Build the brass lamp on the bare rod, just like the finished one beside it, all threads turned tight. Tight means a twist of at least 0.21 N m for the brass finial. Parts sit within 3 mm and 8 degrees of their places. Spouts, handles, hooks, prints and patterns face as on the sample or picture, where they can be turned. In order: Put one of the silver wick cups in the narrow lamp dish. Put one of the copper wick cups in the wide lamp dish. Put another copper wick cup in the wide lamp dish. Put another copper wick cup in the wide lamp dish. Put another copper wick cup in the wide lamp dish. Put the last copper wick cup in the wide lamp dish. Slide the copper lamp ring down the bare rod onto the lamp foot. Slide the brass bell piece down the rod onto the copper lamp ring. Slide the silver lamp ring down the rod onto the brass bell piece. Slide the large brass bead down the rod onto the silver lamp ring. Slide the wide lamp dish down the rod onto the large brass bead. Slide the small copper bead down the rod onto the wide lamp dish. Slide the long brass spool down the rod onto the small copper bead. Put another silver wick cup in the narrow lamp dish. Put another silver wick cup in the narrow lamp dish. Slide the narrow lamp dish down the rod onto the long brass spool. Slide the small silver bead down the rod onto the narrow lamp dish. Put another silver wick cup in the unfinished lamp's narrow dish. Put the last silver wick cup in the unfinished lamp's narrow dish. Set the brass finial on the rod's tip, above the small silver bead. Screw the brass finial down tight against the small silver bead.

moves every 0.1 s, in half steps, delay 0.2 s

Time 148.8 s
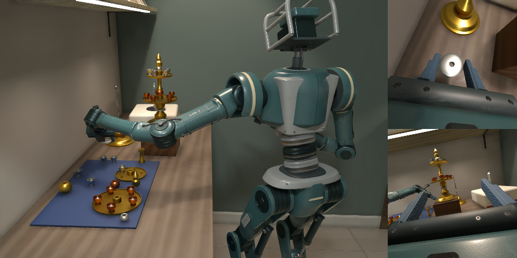C519 R554598615409463517519500598110e674645593 L405630585498567574600499503047e474598514

L499490566
L499478566501504503500
L502468565502504501500
L499448560500502500500
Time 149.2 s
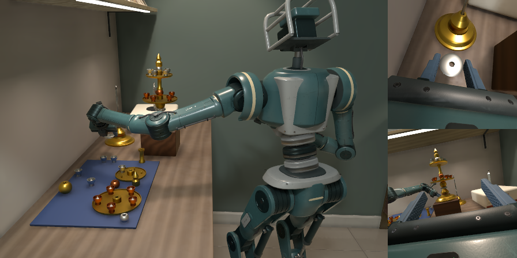C519 R554598615409463517519500598110e674645593 L404629601501567574600499499047e469594524

L497432555
L499414545500498500500
L498400536502494501500
L498392527502490501500
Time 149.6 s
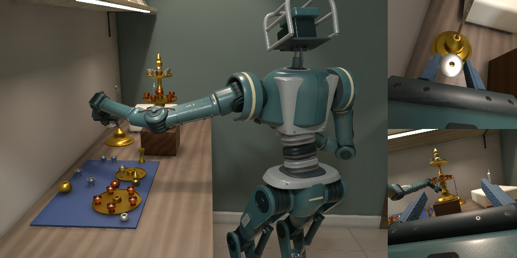C519 R554598615409463517519500598110e674645593 L404619614502567574600499497047e467592535

L497392523502488501500
L498392521500486500500
L499392523500484500500
L503400536502480501500
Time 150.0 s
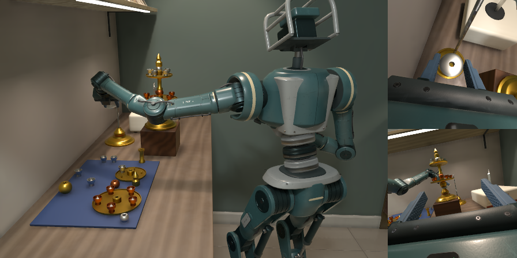C519 R554598615409463517519500598110e674645593 L404595621497567574600500505047e465582543

L508412549502478501500
L513436557500478500500
L513464557500482500500
L508494538502488501500
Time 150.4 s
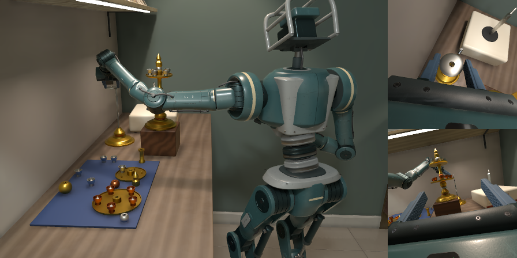C519 R554598615409463517519500598110e674645593 L404577627487567573598499518047e465577550

L502512516
L499514502
hold
hold
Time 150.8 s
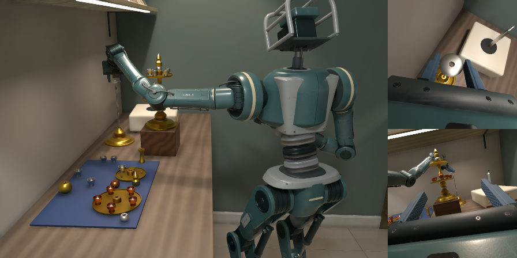C519 R554598615409463517518500598110e674645593 L406574636480567572596500527047e466576555

hold
L501508498
L500516500
L500520500
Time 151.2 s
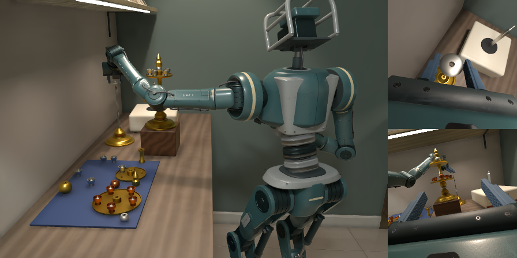C519 R554598615409463517518500598110e674645593 L406575636480567572596499527047e466577554

L500518500e500514500
hold
hold
hold
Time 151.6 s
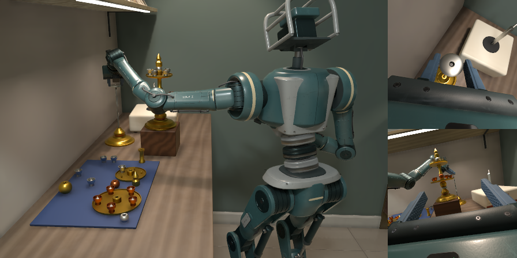C519 R554598615409463517518500598110e674644593 L406579636480567572596499527047e466579553

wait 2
L498504499
L498508499
L501512498
L503512499
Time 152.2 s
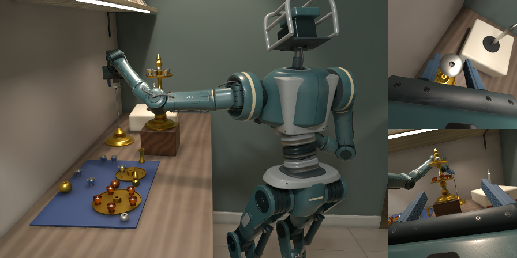C519 R554598615409463517518500598110e674644593 L406579636480567572596499527047e466580553

L500514500
L500512500
L500508500
hold
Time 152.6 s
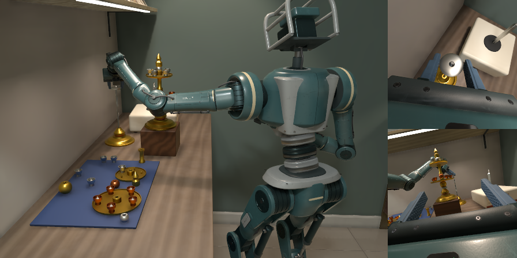C519 R554598615409463517518500598110e674644593 L406582636480567572596499527047e466581552

hold
L500510500
L500526500
L500548500
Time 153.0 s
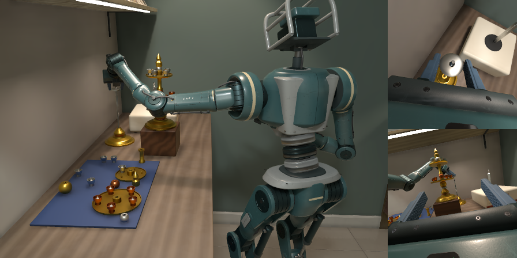C519 R554598615409463517518500598110e674644593 L406583636480567572596499527047e466582552

L500568500
L500586500
L500596500
L501598498
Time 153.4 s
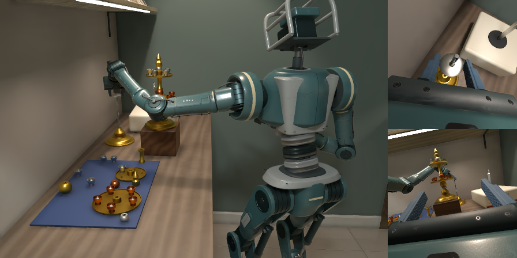C519 R554598615409463517518500598110e674644593 L406595636480567572596500527047e466588546

L501596498
L500592500
L500586500
L500566500
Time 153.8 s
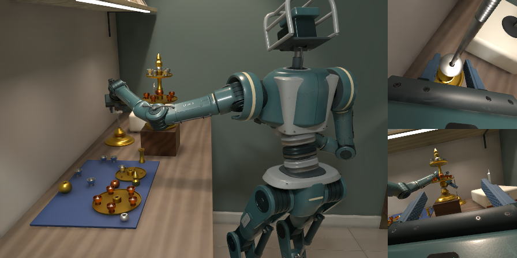C519 R554598615409463517518500598110e674644593 L406613636480567572596500527047e467593543

L501546498
L501528498
L500518500
L500510500
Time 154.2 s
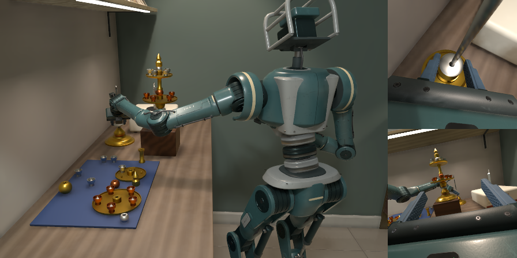C519 R554598615409463517518500598110e674644593 L406628636480567572596500527047e469598542

hold
L500504500498500499500
hold
hold
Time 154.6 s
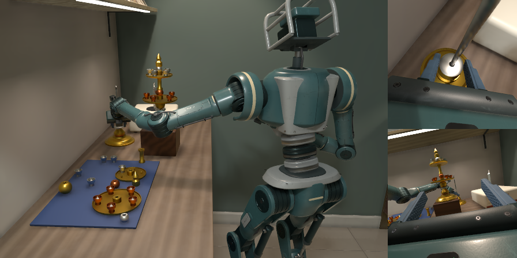C519 R554598615409463517518500598110e674644593 L406630636480566572596500527047e469599542

L500504500500500500510
hold
hold
hold
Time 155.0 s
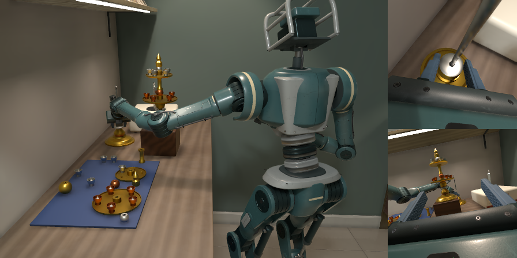C519 R554598615409463517518500598110e674644593 L406631636480567572596500527056e469599543

L501498498
L503492493
L504482484
L508468471
L511460457
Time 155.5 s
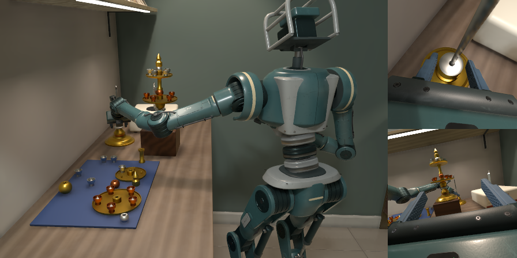C519 R554598615409463517518500598110e674644593 L406630635480567572596500527057e469598540

L511462451e496472440
L510472450498498499500
L504486452498496499500
L497496454500494500500
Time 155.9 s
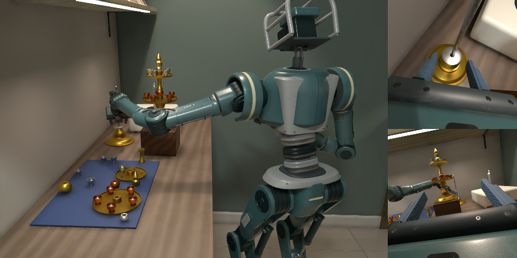C519 R554598615409463517518500598110e674644593 L408623627480567572596500527057e468593531

L495502459501494498500
L495504465500496500500
L494506467500496500500
L492508462500494500500
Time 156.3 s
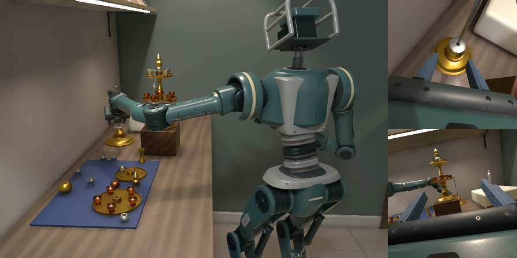C519 R554598615409463517518500598110e674644593 L408621617477567571595500531057e468585520

L491508453500492500500
L490508444500490500500
L486508428500488500500
L482510411500486500500
